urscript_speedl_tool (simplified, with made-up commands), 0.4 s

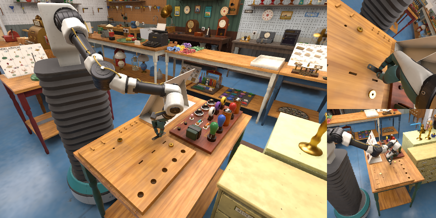R -15 546 665, 7 99 -8, -66 10 75, 0, tips 15 36 124, 16 58 126, 6 45 63, -10 43 56, -22 42 51. Base. Camera 597, 1 51 86, 100 -1 0

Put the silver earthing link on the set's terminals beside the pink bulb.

speedl(in_tool([-0.005, 0.000, 0.000, 0.00, 0.00, 0.00]), a=5)
rq_move(255)
set_thumb([0.000, 0.000, 0.000])
set_index([0.000, 0.000, 0.000])
set_middle([0.000, 0.000, 0.000])
set_ring([0.000, 0.000, 0.000])
set_little([0.000, 0.000, 0.000])
set_base([0.174, -0.031, 0.345])
